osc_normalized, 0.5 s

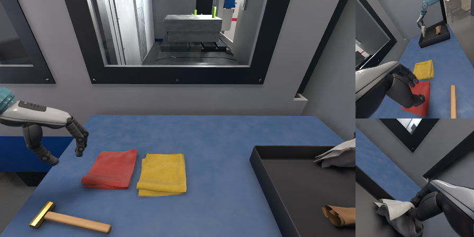R 576 -555 130, 9 0 -100, 100 -1 9, 1, tips 16 34 125, 22 49 125, 8 50 126. L 458 250 187, -15 -10 -98, -58 82 1, 32, tips 15 -23 124, 21 -70 126, 4 -71 125. Base. Head 0 36. Camera 202 0 470, 81 0 -58, 0 -100 0

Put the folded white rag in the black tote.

[-0.230, 0.001, -0.154, 0.000, 0.000, 0.000, 1.00, 0.000, 0.000, 0.000, 0.000, 0.000, 0.000, 0.000, 0.000, 0.000, 0.000, 0.000, 0.000, 0.000, 0.000, 0.000, 0.33, 0.000, 0.000, 0.000, 0.000, 0.000, 0.000, 0.000, 0.000, 0.000, 0.000, 0.000, 0.000, 0.000, 0.000]
